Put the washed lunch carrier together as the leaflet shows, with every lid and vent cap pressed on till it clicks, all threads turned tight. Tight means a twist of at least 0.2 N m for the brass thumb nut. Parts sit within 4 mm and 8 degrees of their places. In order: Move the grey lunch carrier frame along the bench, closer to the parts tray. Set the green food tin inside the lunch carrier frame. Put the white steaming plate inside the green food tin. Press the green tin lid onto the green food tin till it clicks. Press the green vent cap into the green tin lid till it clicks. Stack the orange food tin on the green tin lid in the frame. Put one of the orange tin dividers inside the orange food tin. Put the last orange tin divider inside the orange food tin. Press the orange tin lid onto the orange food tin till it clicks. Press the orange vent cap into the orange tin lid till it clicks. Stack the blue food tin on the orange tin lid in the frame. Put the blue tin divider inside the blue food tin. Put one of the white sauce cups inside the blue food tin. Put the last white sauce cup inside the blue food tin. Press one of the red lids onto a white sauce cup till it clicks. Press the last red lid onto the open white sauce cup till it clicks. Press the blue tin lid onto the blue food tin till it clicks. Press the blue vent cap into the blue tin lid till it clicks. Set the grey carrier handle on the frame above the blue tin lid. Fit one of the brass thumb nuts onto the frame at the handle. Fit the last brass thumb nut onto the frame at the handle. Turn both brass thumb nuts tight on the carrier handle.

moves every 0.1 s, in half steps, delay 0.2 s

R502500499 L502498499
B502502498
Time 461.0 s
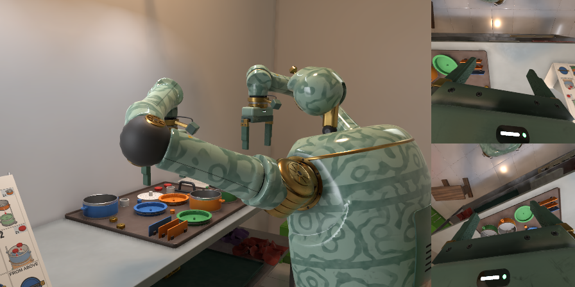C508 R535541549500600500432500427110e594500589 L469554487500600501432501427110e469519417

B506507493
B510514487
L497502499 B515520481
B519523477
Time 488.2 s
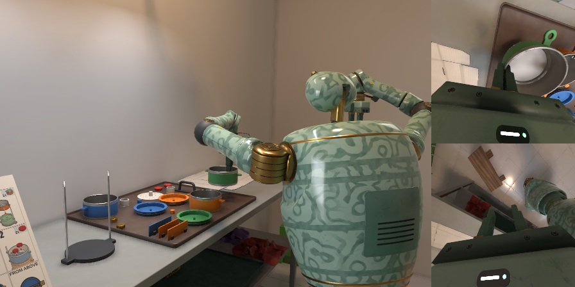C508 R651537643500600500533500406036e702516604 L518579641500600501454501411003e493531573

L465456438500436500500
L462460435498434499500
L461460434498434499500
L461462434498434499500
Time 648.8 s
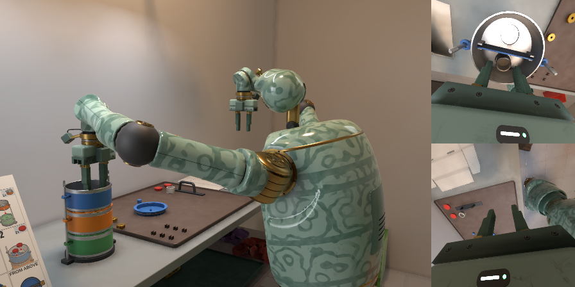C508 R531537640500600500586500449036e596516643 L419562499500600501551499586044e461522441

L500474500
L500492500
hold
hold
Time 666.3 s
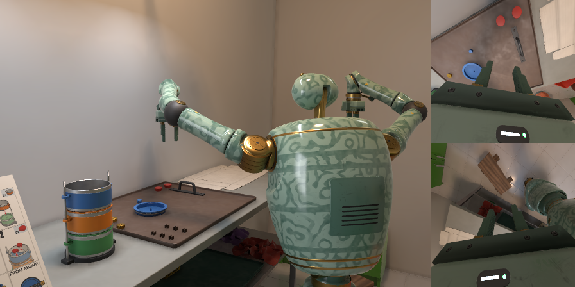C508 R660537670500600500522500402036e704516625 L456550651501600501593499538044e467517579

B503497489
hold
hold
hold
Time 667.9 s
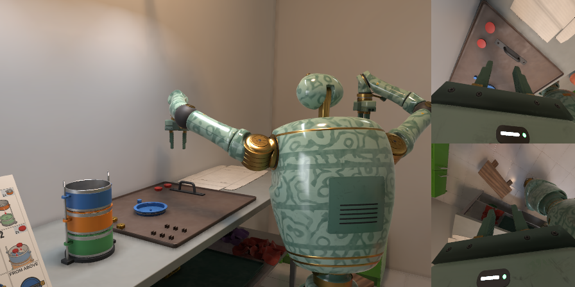C508 R670537668500600500516500401036e713516621 L460563666501600496598499481044e474520598

L481548519497560503500
L481548519497560503500
L481550519497560503500
L481550519497560503500
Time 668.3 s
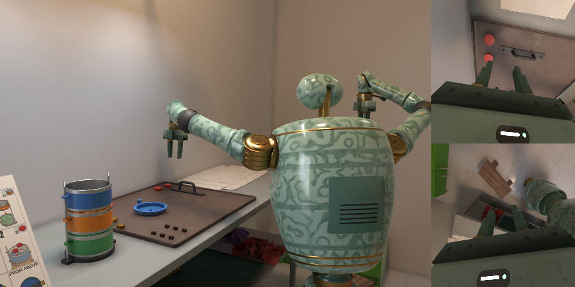C508 R670537668500600500516500401036e713516621 L455574670496600494580499439044e476525603

L479548520499562504500
L481548521499560504500
L481550521499560504500
L481550519500560506500
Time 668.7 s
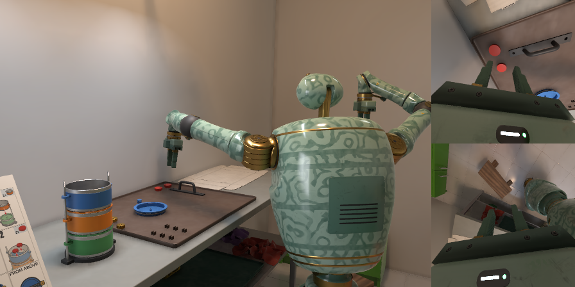C508 R670537668500600500516500401036e713516621 L451585675491599495544499410044e478531608

L484548518501556504500
L488548511501536503500
L494544506501514503500
L497526501500504500500
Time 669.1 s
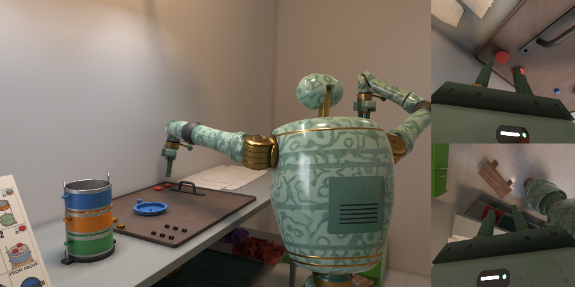C508 R670537668500600500516500401036e713516621 L447597679487599500503500400044e480537611

L500506500
hold
hold
hold
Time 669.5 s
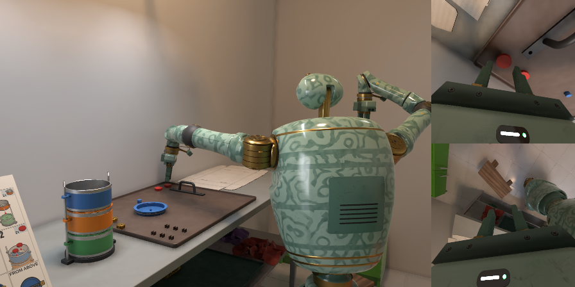C508 R670537668500600500516500401036e713516621 L447602680486599500499500400044e480541612

L501512498
L501526496
L499530497
L499524497
L501514498
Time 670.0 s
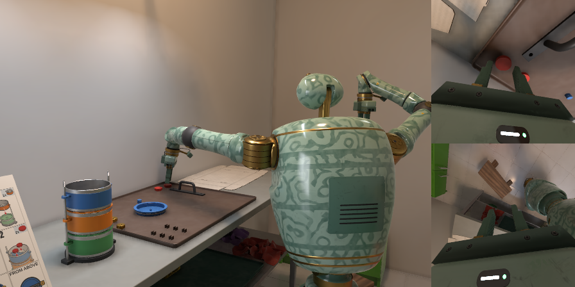C508 R670537668500600500516500401036e713516621 L447605680486599500499500400044e480542612

hold
hold
L500498500499500502493
hold
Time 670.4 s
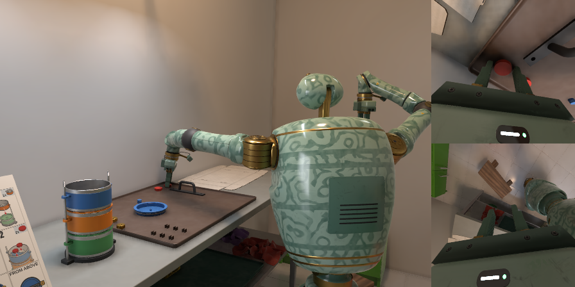C508 R670537668500600500516500401036e713516621 L447608680486599500499500400044e479544612

L501498498500500500493
hold
hold
hold
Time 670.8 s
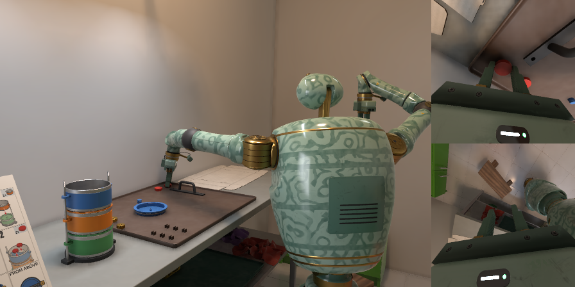C508 R670537668500600500516500401036e713516621 L447608680486599500499500400035e480544612

L503474497502500501493
L506446494502496501504
L514434482500474500500
L524434470500448500500
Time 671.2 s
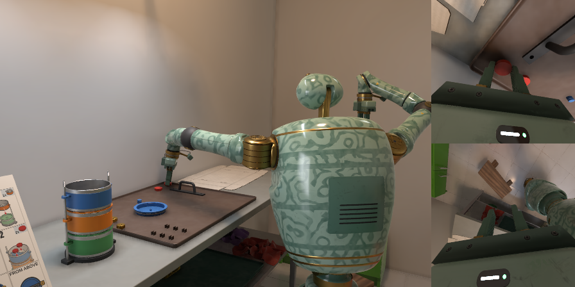C508 R670537669500600500516500401036e713516621 L447604679485599501500501400035e479543611

L531436464500436500500
L534436461500434500500
L536438461501434498500
L536438461501434498500
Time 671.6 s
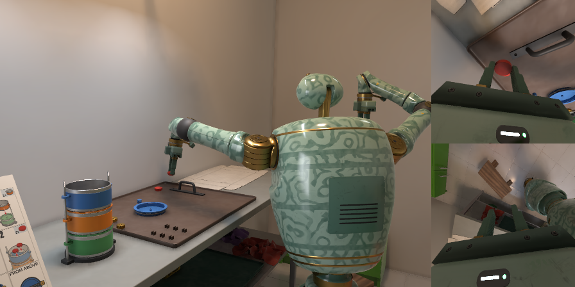C508 R670537668500600500516500401036e713516621 L453590673486599496537501407035e475534605

L536438459498434499500
L536436459498434499500
L538436462500434500500
L536438461500434500500
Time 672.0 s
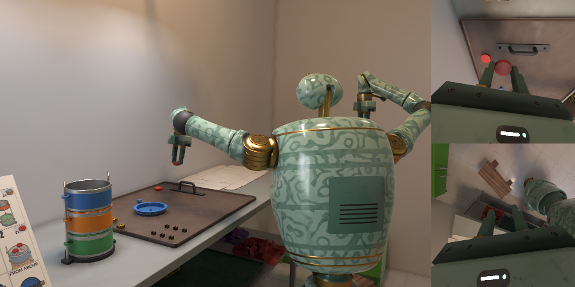C508 R670537668500600500516500401036e713516621 L460576664490599490577501436035e473526599

L538438462501434498500
L538438462501434498500
L538436462498434499500
L536438466498436499500
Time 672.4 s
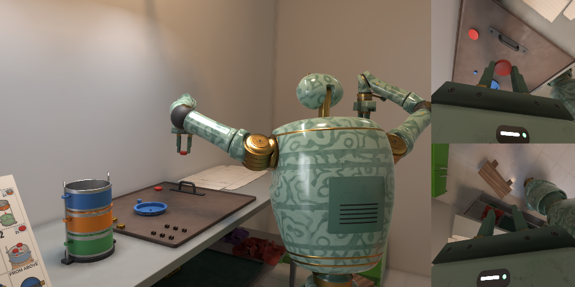C508 R670537668500600500516500401036e713516621 L468563656497599487598501481035e471520592

L531450470500446500500
L523462476500460500500
L513474485499474497500
L509484492499484497500
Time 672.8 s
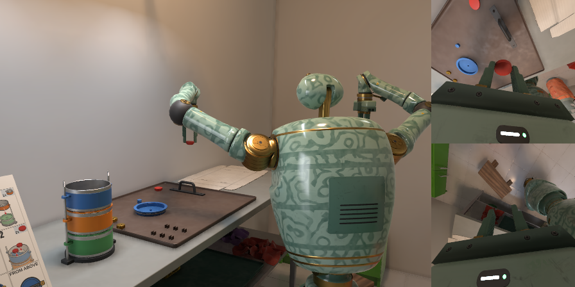C508 R670537668500600500516500401036e713516621 L475551649503599487597501524035e470516587

hold
hold
hold
B499501503
B497504511
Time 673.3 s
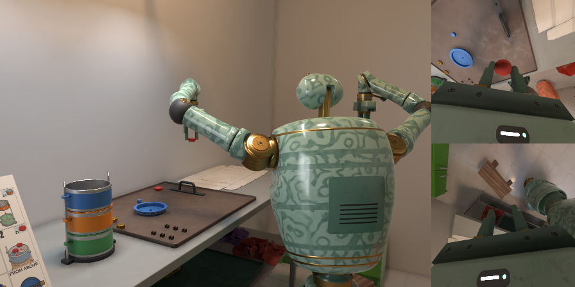C508 R670537668500600500516500401036e713516621 L477548648505599487594500534035e471515585

B493508523
B488511535
B485515546
L500498496502500501500 B482518555
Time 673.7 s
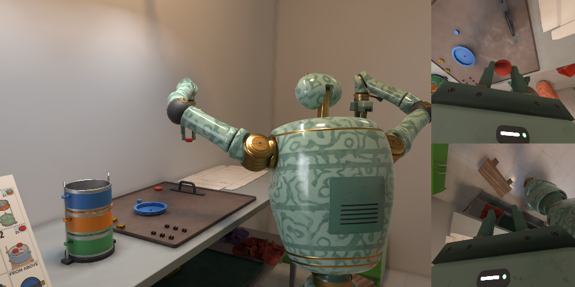C508 R664537669499600500519500402036e709516623 L472548642505599487593500537035e468515579

B479520562
B477522568
B476523574
B475524576
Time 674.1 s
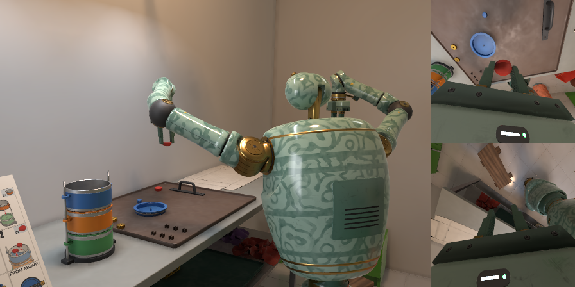C508 R636537669500600500535500406036e688516630 L451548611507599488586500552035e457515548

B475524575
B475523573
B476522570
B478521565
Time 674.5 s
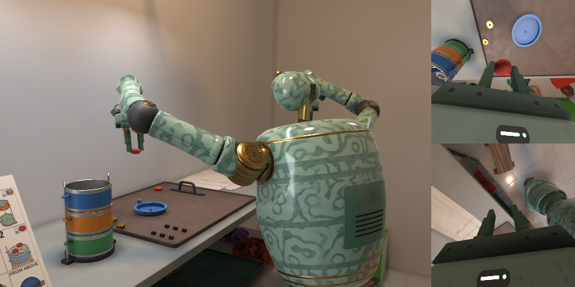C508 R597537660500600500556500417036e657516635 L431548561510599490572500570035e451515502

L502498499 B482518557
B485516548
B488513538
B491509527
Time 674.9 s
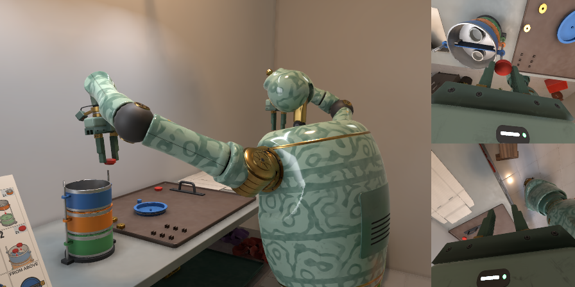C508 R567537646500600500571500430036e630515633 L423548515511599493556500583035e455515462

B495505515
hold
hold
hold
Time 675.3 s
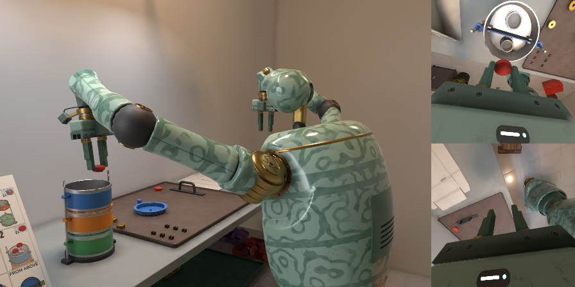C508 R554537637500600500577500436036e618515631 L423548495512599494549500587035e459515444

hold
hold
hold
hold
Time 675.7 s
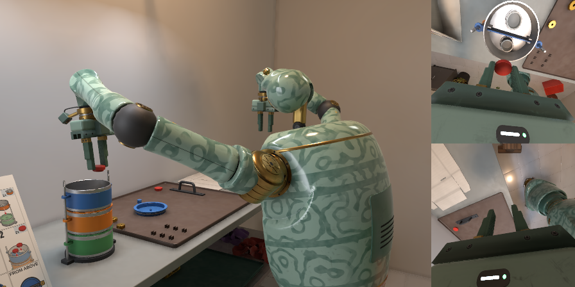C508 R554537638500600500577500436036e618516631 L423548496512599493549500587035e459515445

hold
hold
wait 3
L490510511503502498500
L480526521505504497500
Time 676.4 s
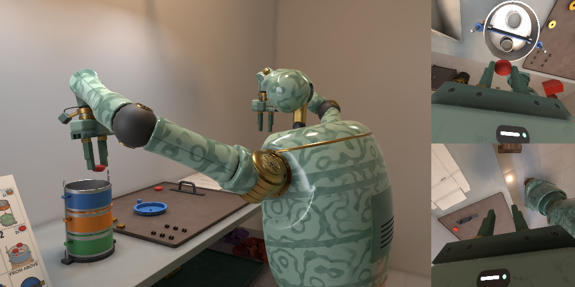C508 R554537638500600500577500436036e618516631 L423548496512599493549500587035e459515445

L484554516
L496572505
L501562497
L501542497
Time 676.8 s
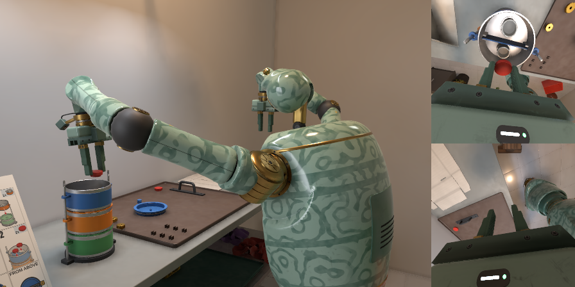C508 R554537638500600500577500436036e618516631 L420555499513599495550498586035e456518447

L502520499
hold
hold
hold
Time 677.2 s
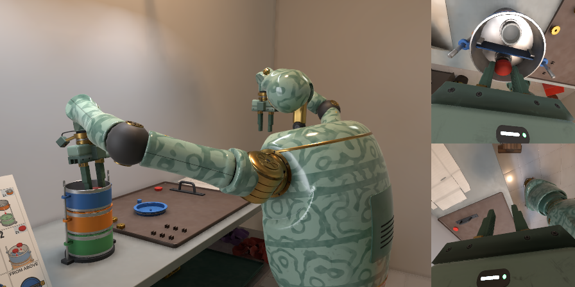C508 R554537638500600500577500436036e618516631 L420565499513599495550497586035e455524444

hold
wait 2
L500510500
L498522501501502497500
L500524500
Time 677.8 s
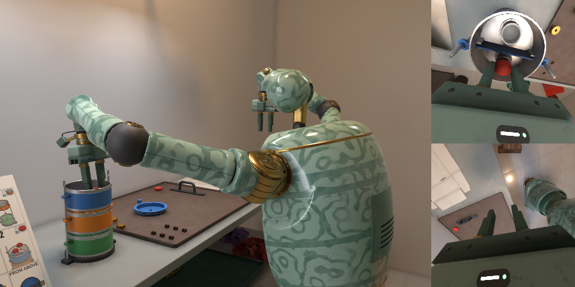C508 R554537638500600500577500436036e618516631 L420565499513599496550497586035e455524444

L502520499
L500516500
hold
hold
